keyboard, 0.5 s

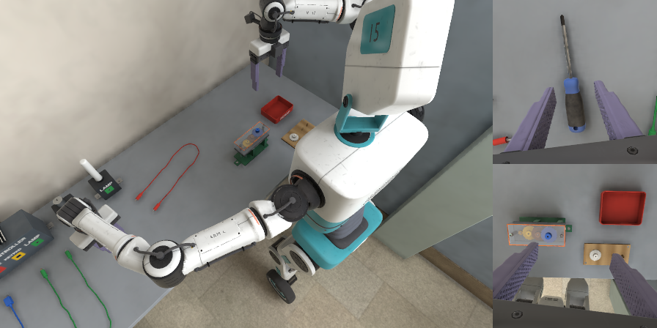R 64 687 781, 0 100 0, 78 0 62, 100. L -455 927 272, 0 100 0, -59 0 -81, 54. Base. Camera 1006, -1 85 53, 100 2 0

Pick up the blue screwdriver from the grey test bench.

L> a3 f58 w9 i1 e1
